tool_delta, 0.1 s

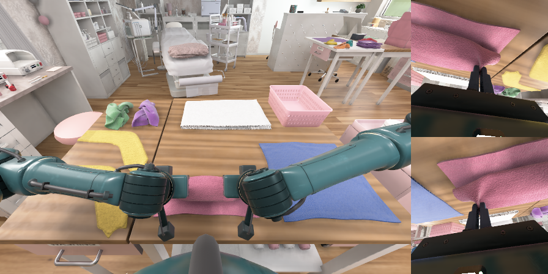R 98 397 271, 1 78 62, -100 1 0, 5. L -92 396 267, 2 79 61, -100 2 0, 5. Base. Head 0 40. Camera 1279, 0 64 77, 100 0 0

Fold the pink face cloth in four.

R468499502500502501495 L468499501500501500495 B500500500
